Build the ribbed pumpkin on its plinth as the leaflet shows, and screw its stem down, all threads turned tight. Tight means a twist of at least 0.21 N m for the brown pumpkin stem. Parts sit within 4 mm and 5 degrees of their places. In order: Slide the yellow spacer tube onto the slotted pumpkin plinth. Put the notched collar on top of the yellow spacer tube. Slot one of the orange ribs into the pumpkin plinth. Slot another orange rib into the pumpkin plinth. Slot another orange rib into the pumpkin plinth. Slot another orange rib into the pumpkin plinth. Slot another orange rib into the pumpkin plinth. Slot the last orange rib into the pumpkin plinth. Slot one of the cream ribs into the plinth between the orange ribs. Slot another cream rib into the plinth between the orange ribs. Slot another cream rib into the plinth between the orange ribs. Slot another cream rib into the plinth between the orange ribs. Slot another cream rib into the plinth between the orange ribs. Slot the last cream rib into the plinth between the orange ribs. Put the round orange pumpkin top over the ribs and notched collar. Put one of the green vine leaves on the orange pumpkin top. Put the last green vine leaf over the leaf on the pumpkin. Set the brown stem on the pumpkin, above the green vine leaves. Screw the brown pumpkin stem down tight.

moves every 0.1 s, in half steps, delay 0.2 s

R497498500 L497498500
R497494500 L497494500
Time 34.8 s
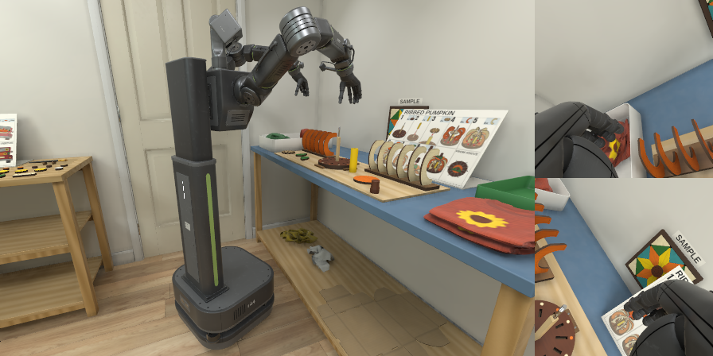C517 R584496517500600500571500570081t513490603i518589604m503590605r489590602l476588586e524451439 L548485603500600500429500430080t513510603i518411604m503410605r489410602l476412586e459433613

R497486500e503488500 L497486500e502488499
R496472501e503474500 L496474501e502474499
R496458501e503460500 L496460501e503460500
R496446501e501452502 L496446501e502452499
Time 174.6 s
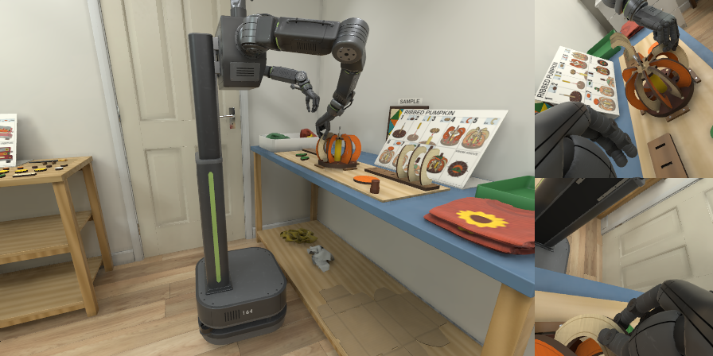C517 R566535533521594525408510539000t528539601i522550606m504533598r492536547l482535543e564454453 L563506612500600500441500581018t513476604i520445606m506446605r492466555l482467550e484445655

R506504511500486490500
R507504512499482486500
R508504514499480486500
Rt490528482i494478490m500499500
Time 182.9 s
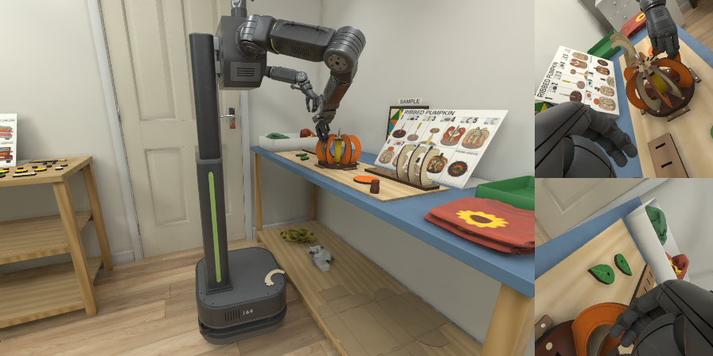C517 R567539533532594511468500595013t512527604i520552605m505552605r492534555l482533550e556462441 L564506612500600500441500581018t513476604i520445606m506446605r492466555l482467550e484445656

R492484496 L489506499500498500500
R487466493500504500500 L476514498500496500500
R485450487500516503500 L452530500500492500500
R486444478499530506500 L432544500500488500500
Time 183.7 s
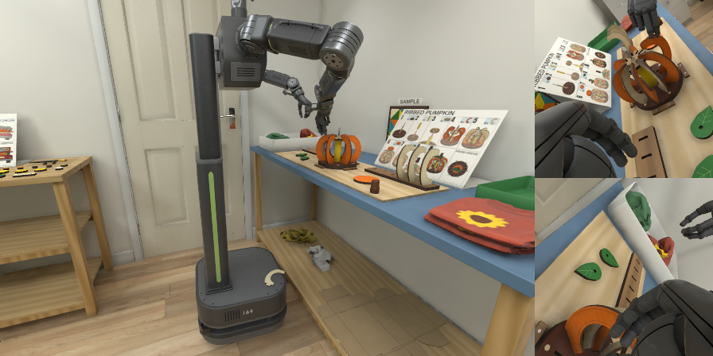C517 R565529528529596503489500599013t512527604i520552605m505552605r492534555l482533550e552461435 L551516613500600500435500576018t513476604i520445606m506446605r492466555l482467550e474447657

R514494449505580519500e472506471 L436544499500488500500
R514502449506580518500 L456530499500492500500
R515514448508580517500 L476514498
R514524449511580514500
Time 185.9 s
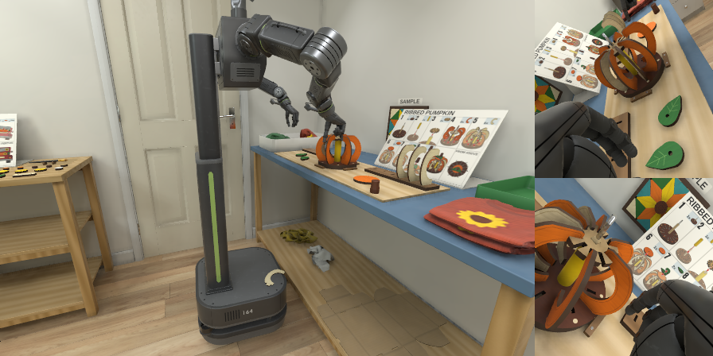C517 R570534506500600500590500545058t512492604i514588604m505536566r492534555l482533550e538468423 L535527613500600500428500569018t513476604i520445606m506446605r492466555l482467550e460449658

hold
hold
hold
B499500500
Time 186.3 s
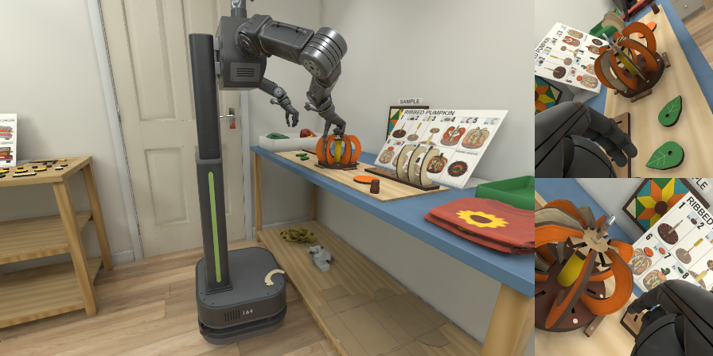C517 R570534506500600500590500545061t512490603i513589604m505537562r492534555l482533550e538468423 L535527613500600500428500569018t513476604i520445606m506446605r492466555l482467550e460449658

B493500500
B482500500
B469500500
B457500500
B448500500
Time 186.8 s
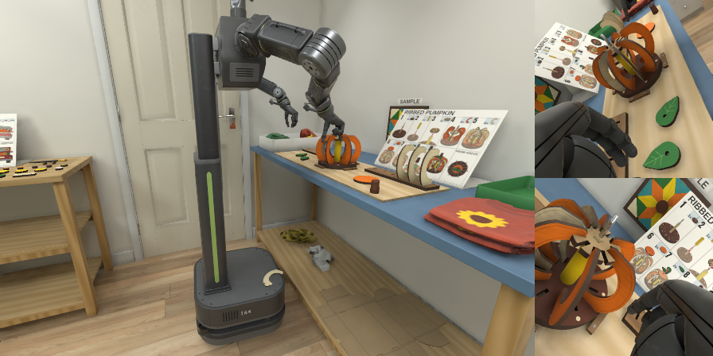C517 R567535505500600500590500545061t512490603i513589604m505537562r492534555l482533550e534468422 L533527613500600500428500569018t513476604i520445606m506446605r492466555l482467550e456449657

R495498496500500500500 B442500501
B439500501
B439500500
B442500500
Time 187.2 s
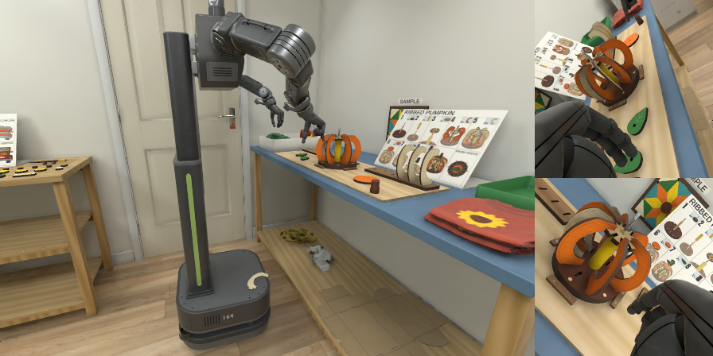C517 R545534498500600500589500545061t512490603i513589604m505537562r492534555l482533550e513468416 L510526606500600500428500569018t513476604i520445606m506446605r492466555l482467550e435449651

B447500500
B456500500
B467500500
B480500500
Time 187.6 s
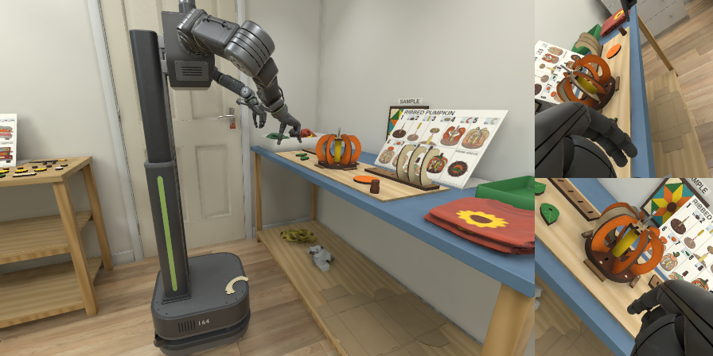C517 R521534491500600500589500545061t512490603i513589604m505537562r492534555l482533550e489468409 L486527599500600500428500569018t513476604i520445606m506446605r492466555l482467550e411449644

hold
hold
hold
hold
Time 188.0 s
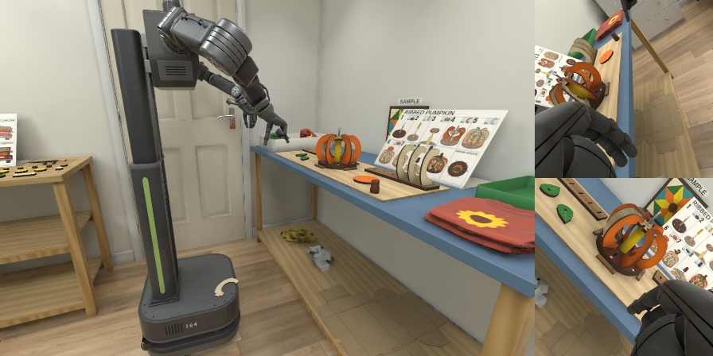C517 R510534488500600500589500545061t512490603i513589604m505537562r492534555l482533550e480468406 L476526596501600500428500569018t513476604i520445606m506446605r492466555l482467550e402449641

hold
hold
R496500498 L496500498
R502508499e501508502 L502508499e504508499
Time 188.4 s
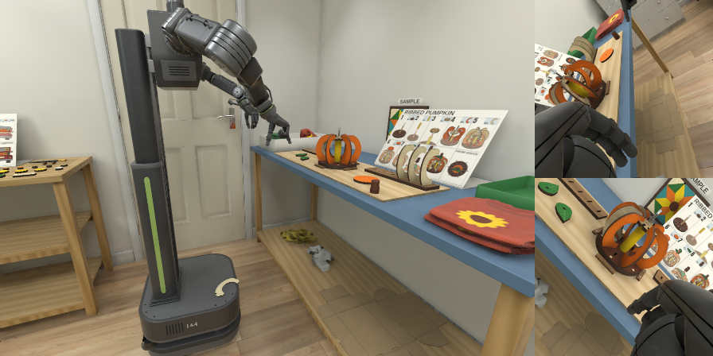C517 R512534489500600500589500545061t512490603i513589604m505537562r492534555l482533550e480468406 L478527597500600500428500569018t513476604i520445606m506446605r492466555l482467550e402449641

R503514500e501514502 L503514500e503514500
R500522500e501524502 L500520500e500524500
R497528500e500530500 L497526500e500530500
R496536498e500538500 L496536498e500538500
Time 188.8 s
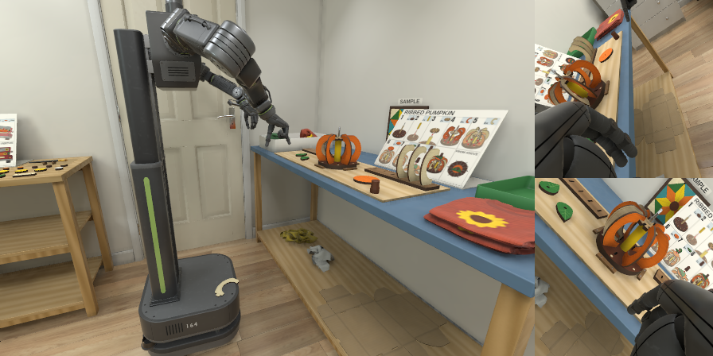C517 R512535489500600500589500545061t512490603i513589604m505537562r492534555l482533550e480469406 L478528597500600500428500569018t513476604i520445606m506446605r492466555l482467550e402450641

R497542500e500544500 L496544498e503544500
R499550498e501550502 L499550498e504548499
R500558500e501554502 L500556500e506552501
R499562498e500556503 L500560500e506556501
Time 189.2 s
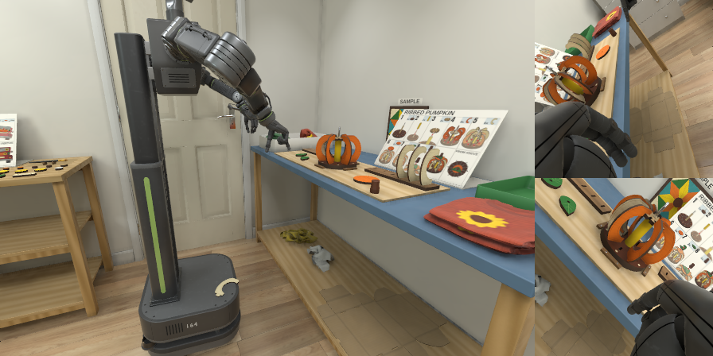C517 R512542489500600500589500545061t512490603i513589604m505537562r492534555l482533550e480475406 L477534597500600500428500569018t513476604i520445606m506446605r492466555l482467550e402456641

R497556500e500554503 L499556498e504552499
R497546500e500548500 L499546498e502548499
R499542498e500546500 L497544500e500546500
R499544498e500546500 L497546500e500546500
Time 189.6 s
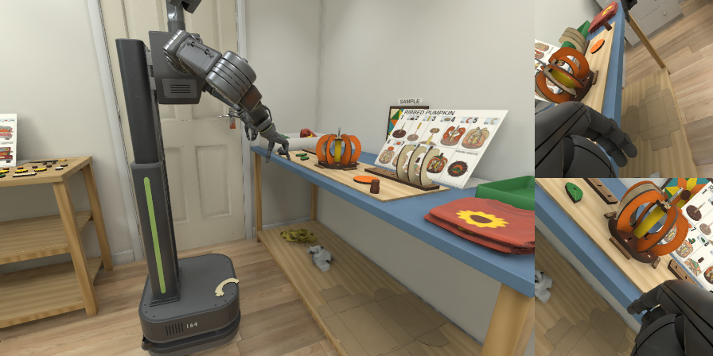C517 R512552489500600500589500545061t512490603i513589604m505537562r492534555l482533550e480485407 L478545597500600500428500569018t513476604i520445606m506446605r492466555l482467550e403466641

R499544498e501546502 L497546500e502546499
R499544498e503546500 L499544498e500546500
R499550498e501550502 L499548498e503550500
R497550500e501552502 L499548498e500550500
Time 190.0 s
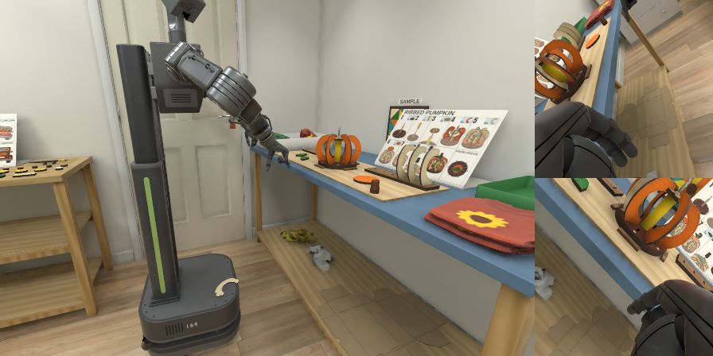C517 R512560489500600500589500545061t512490603i513589604m505537562r492534555l482533550e480493406 L477553597500600500428500569018t513476604i520445606m506446605r492466555l482467550e403474641

R497552500e501552502 L499550498e503552500
R497548500e500552500 L499548498e500552500
R500550500e500552500 L499552498e502552499
R500546500e500548500 L497546500e500548500
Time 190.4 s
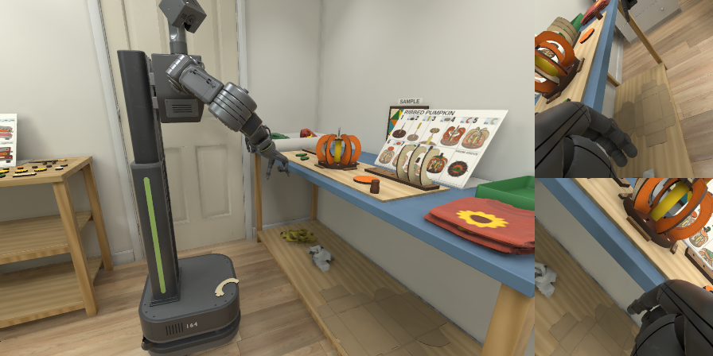C517 R512569489500600500589500545061t512490603i513589604m505537562r492534555l482533550e480502406 L477562597500600500428500569018t513476604i520445606m506446605r492466555l482467550e403483641

R499546498e501546502 L497546500e502546499
R499546498e500546500 L497544500e500546500
R499544498e500546500 L499544498e500546500
R499544498e500546500 L499544498e503546500
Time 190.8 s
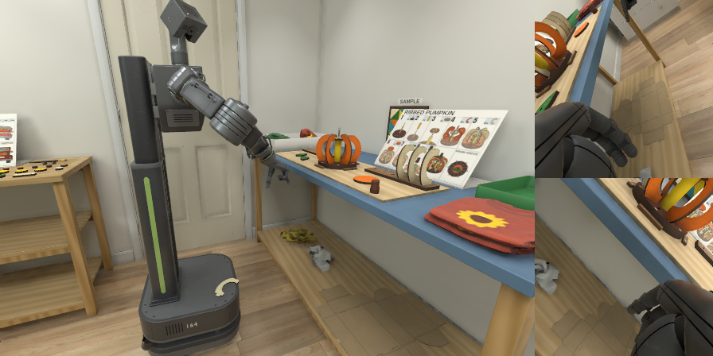C517 R512578489500600500589500545061t512490603i513589604m505537562r492534555l482533550e480511407 L477571597500600500428500569018t513476604i520445606m506446605r492466555l482467550e403491641

R497544500e501546502 L499544498e503546500
R497546500e501548502 L500546500e503548500
R497546500e501548502 L500546500e500548500
R499548498e500548500 L499546498e500548500
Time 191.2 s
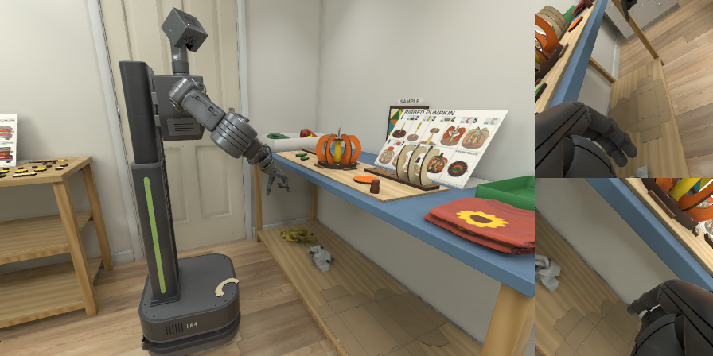C517 R512586489500600500589500545061t512490603i513589604m505537562r492534555l482533550e480519406 L477579596500600500428500569018t513476604i520445606m506446605r492466555l482467550e403500641

R499546498e500548500 L497546500e500548500
R500546500e500548500 L497546500e500548500
R500546500e501548502 L499546498e502546499
R500546500e501546502 L499544498e503546500
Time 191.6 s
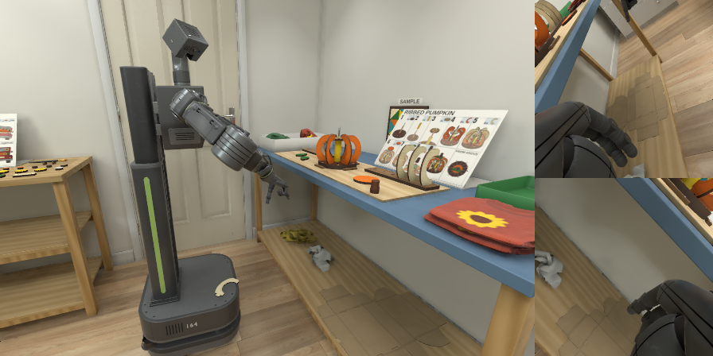C517 R512595489500600500589500545061t512490603i513589604m505537562r492534555l482533550e480527406 L477587596500600500428500569018t513476604i520445606m506446605r492466555l482467550e403508641

R499544498e500546500 L499544498e503546500
R497546500e500548500 L499546498e500548500
R497546500e500548500 L500546500e500548500
R497546500e501548502 L498546501e500548500
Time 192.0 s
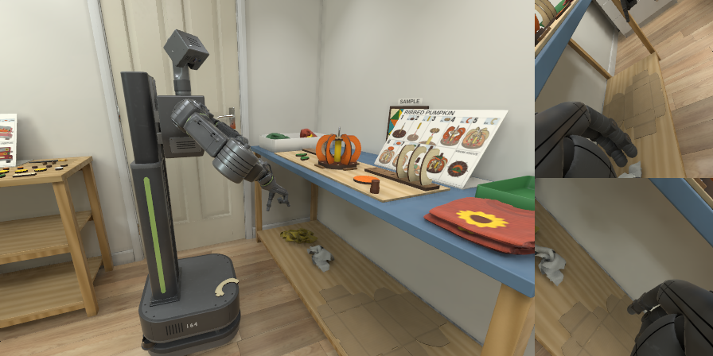C517 R512603489500600500589500545061t512490603i513589604m505537562r492534555l482533550e480536407 L477595596500600500428500569018t513476604i520445606m506446605r492466555l482467550e403516641

R499546498e500548500 L497546500e500548500
R499546498e500548500 L499546498e500548500
R499548498e501548502 L499548498e503548500
R500548500e501550502 L499548498e503550500
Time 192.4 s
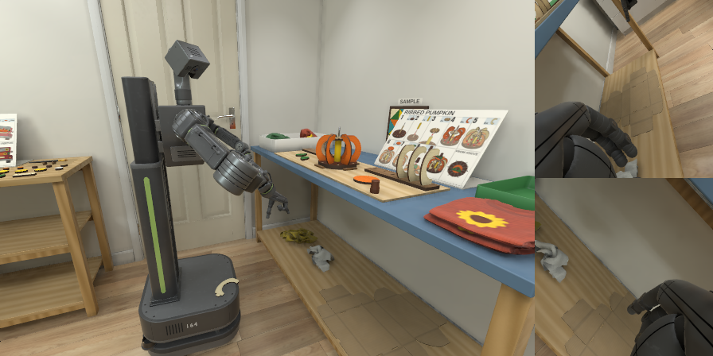C517 R512611489500600500589500545061t512490603i513589604m505537562r492534555l482533550e480544406 L477604597500600500428500569018t513476604i520445606m506446605r492466555l482467550e403525641

R500550500e501550502 L500550500e503550500
R500548500e500550500 L500546500e500550500
R499548498e500548500 L499546498e500548500
R499546498e500548500 L497548500e500548500
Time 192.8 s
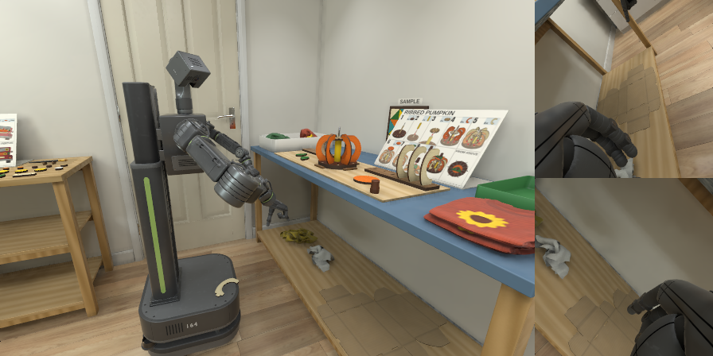C517 R512620489500600500589500545061t512490603i513589604m505537562r492534555l482533550e480553407 L477613596500600500428500569018t513476604i520445606m506446605r492466555l482467550e403534641

R497544500e500548500 L497546500e500548500
R497540500e502546499 L500540500e497546500
R500532500e502540499 L500532500e496542501
R500524500e502530499 L499524498e497532500
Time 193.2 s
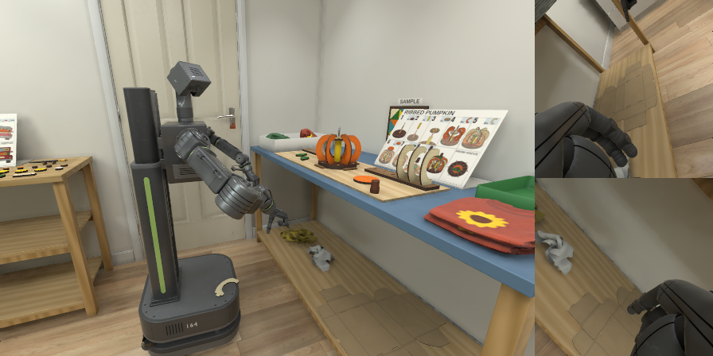C517 R512629489500600500589500545061t512490603i513589604m505537562r492534555l482533550e480561406 L477621597500600500428500569018t513476604i520445606m506446605r492466555l482467550e403542641

R500516500e500520500 L499516498e500520500
hold
hold
hold
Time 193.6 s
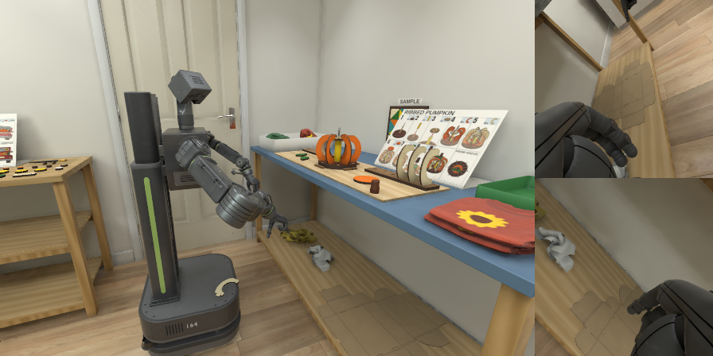C517 R512634489500600500589500545061t512490603i513589604m505537562r492534555l482533550e480567406 L477626597500600500428500569018t513476604i520445606m506446605r492466555l482467550e402549641

R486508501500504500500t500506501i500498501
R470518503500510500500t501510499i500493501
R445536507500522500500t501513495i500489497
R427548511500530500500t500513488i500489494
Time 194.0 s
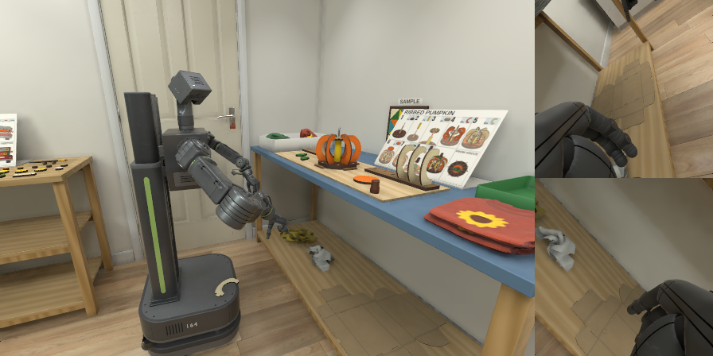C517 R511635489500600500590500543057t512493604i513588604m505537562r492534555l482533550e480568406 L477627597500600500428500569018t513476604i520445606m506446605r492466555l482467550e402549641

R435544510500526500500t500511488i500488487
R451530508500520500500t500511491i500489489
R466522506500514500500t500507496i500490493
R472518504500510500500t500502499i500497498
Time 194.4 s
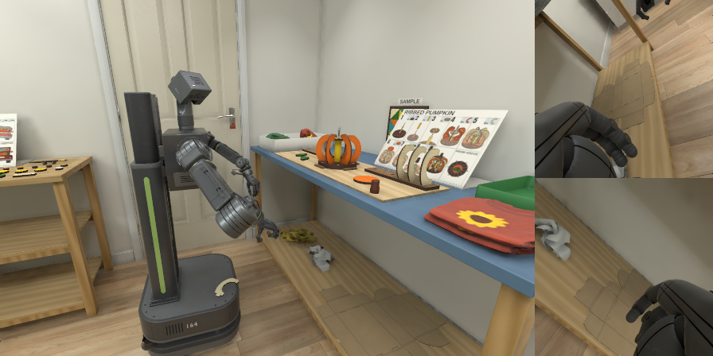C517 R500642491500600500596500529033t513509593i513571596m505537562r492534555l482533550e478577410 L477627597500600500428500569018t513476604i520445606m506446605r492466555l482467550e402549641

R474518502500510500500t501503500i501496500
R474516502500510500500t501506499i501495499m500500499
R471516518503506500500t500501500i500498500m500499500e467548513
R470514520503506498500t500504499i501495499m500500499e406582507
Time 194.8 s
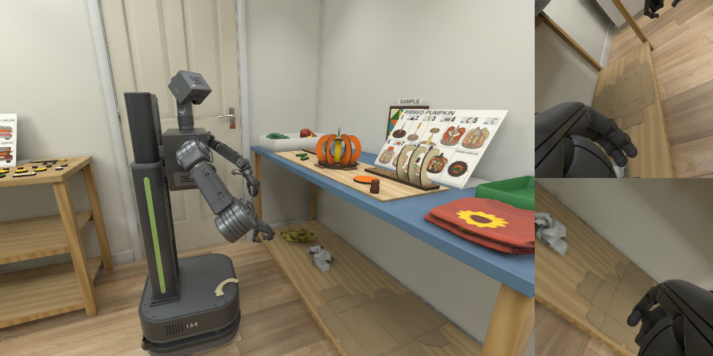C517 R495645491500600500597500522024t513514591i513564592m505537562r492534555l482533550e477582412 L477627597500600500428500569018t513476604i520445606m506446605r492466555l482467550e402549641

R466520509502512499500t500497500i500501500m500500501e334610508
R457532493497522500500t500501499i500497499m500501500e295610520
R446544489496528498500t500499500i499502500m500500501e306586534
R432550494496530498500e333560546
